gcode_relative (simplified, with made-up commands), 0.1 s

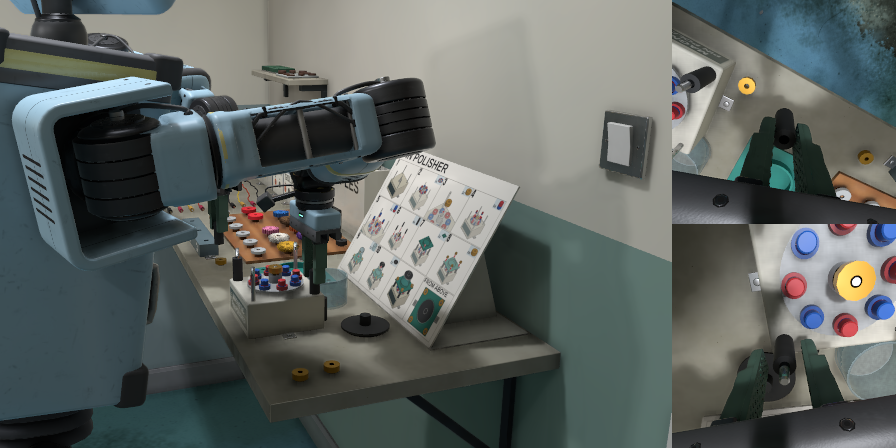R 415 -29 102, 0 0 -100, 18 98 0, 31. L 351 201 147, 1 0 -100, -1 100 0, 17. Base. Camera -271 -1024 529, 57 78 -27, 81 -59 1

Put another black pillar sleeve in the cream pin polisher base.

T1 G91 G1 X-0.2 Y0.1 Z0.9 A0.0 B0.0 C0.0 S32.8
T2 G91 G1 X17.4 Y-3.0 Z3.6 A0.0 B0.0 C0.7 S13.5
